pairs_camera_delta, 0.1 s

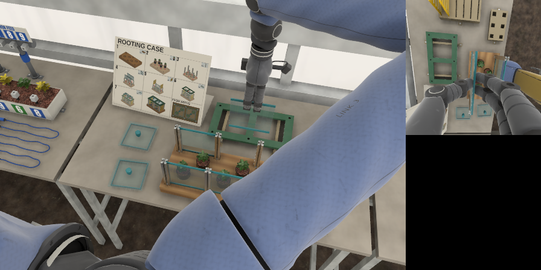R 155 -99 1028, -1 65 76, -24 74 -63, 0, tips 0 -10 176, 15 10 178, -15 10 178. Base. Camera 1111, -1 -61 -79

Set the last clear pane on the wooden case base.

position x=-26 y=+8 z=+7 rotation rx=-0.4 ry=-0.7 rz=+0.2 thumb thumb_x=+0 thumb_y=+21 thumb_z=-11 index index_x=+0 index_y=-19 index_z=-9 middle middle_x=+0 middle_y=-19 middle_z=-9 | base forward=+0 left=+0 turn_left=+0.0
